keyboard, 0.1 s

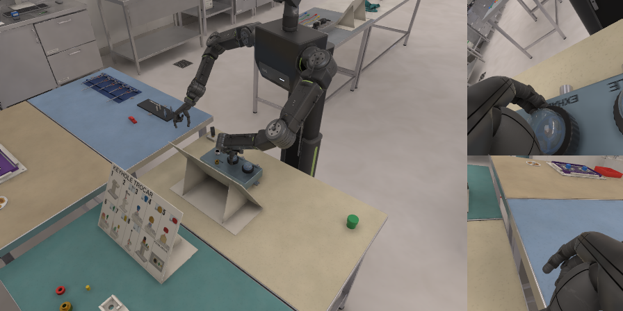R -285 994 1428, 7 88 -46, -99 0 -14, 32, tips 13 8 104, 13 70 105, 5 37 62, -8 34 55, -18 33 50. L -24 1084 1260, -1 100 0, -25 0 -97, 52, tips 13 -8 104, 19 -73 105, 5 -72 105, -9 -34 48, -18 -34 44. Base. Camera 1154, -1 64 76, 100 2 0

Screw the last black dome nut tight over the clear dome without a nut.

L> w1 e12 x15
